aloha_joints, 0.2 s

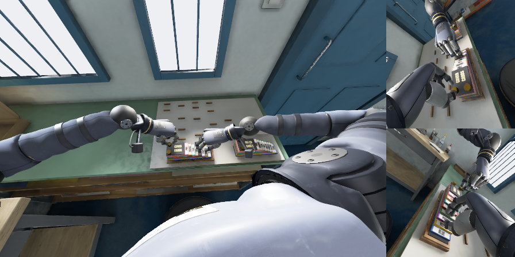R joints 27 80 -65 129 109 -19 -60, 336 -173 62, 12 32 -94, 31 89 34, 15, tips 15 32 124, 24 62 125, 6 62 125, -10 40 66, -21 39 59. L joints 77 29 -92 110 85 -50 -15, 404 -39 109, 0 0 -100, 5 100 0, 4, tips 15 -36 121, 17 -64 124, 7 -45 70, -10 -41 62, -21 -40 56. Torso joints 697. Base. Head -23 55. Camera 115 -29 598, 53 -22 -82, -39 -92 0
[1.346, 0.508, -1.611, 1.920, 1.486, -0.864, -0.257, 0.04, 0.015, -0.036, 0.121, 0.017, -0.064, 0.124, 0.007, -0.045, 0.070, -0.010, -0.041, 0.062, -0.021, -0.040, 0.056, 0.468, 1.402, -1.131, 2.251, 1.899, -0.332, -1.044, 0.16, 0.015, 0.032, 0.124, 0.024, 0.062, 0.125, 0.006, 0.062, 0.125, -0.010, 0.040, 0.066, -0.021, 0.039, 0.059, 0.697, 0.000, 0.000, 0.000, -0.399, 0.958]

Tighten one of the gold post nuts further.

[1.342, 0.509, -1.614, 1.915, 1.488, -0.864, -0.265, 0.12, 0.013, -0.028, 0.123, 0.017, -0.065, 0.124, 0.007, -0.045, 0.069, -0.010, -0.041, 0.062, -0.021, -0.040, 0.055, 0.473, 1.393, -1.137, 2.242, 1.880, -0.341, -1.026, 0.18, 0.015, 0.031, 0.125, 0.024, 0.062, 0.125, 0.007, 0.066, 0.127, -0.010, 0.040, 0.066, -0.021, 0.039, 0.059, 0.697, 0.000, 0.000, 0.000, -0.399, 0.958]
